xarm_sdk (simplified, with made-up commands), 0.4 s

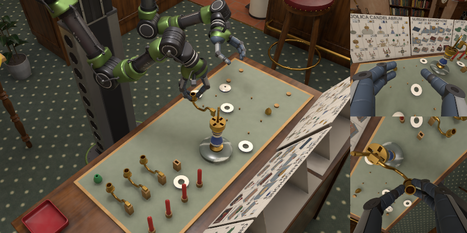R 552 -31 251, -1 -2 -100, -69 -72 2, 11, tips 0 -14 144, 12 14 147, -12 15 146. L 520 251 236, 88 -23 -42, -25 -97 0, 50, tips 0 34 146, 12 -33 146, -12 -34 147. Base. Camera 1182 -725 1112, -50 48 -72, 72 70 -4
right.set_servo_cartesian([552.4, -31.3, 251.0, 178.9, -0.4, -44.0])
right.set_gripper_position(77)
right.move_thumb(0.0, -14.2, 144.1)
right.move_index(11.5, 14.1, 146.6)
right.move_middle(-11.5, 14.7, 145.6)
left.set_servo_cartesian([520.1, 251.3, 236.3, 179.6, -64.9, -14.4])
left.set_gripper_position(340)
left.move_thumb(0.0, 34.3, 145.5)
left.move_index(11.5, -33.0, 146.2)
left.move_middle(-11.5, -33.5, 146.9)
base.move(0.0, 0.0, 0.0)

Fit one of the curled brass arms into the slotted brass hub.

right.set_servo_cartesian([554.8, -24.4, 227.6, 177.4, -1.5, -43.9])
right.set_gripper_position(0)
right.move_thumb(0.0, 7.9, 132.8)
right.move_index(11.5, -6.9, 137.5)
right.move_middle(-11.5, -3.3, 137.8)
left.set_servo_cartesian([520.2, 251.5, 236.2, 179.6, -64.9, -14.4])
left.set_gripper_position(341)
left.move_thumb(0.0, 33.8, 145.6)
left.move_index(11.5, -32.6, 146.2)
left.move_middle(-11.5, -33.8, 146.9)
